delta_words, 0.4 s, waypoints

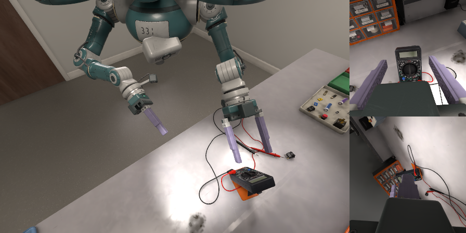R -55 428 289, 60 45 -66, 19 72 67, 0. L 190 406 196, 25 58 -78, -95 0 -30, 80. Camera 562, -4 78 63, 100 5 0

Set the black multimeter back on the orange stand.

done
